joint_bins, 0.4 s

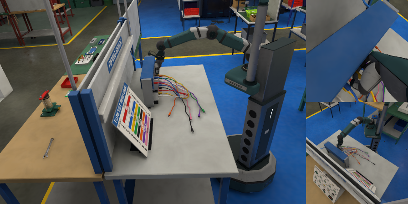R joints -50 54 55 62 85, 476 555 168, -42 44 -80, 72 -38 -58, 2, tips 19 34 106, 19 57 108, 6 46 62. Torso joints 680. Base. Camera -842 1355 964, 72 -41 -55, -54 -84 -9

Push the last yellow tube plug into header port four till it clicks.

128 129 125 130 128 0 128 129 126 128 127 126 128 128 128 128 128 128 128
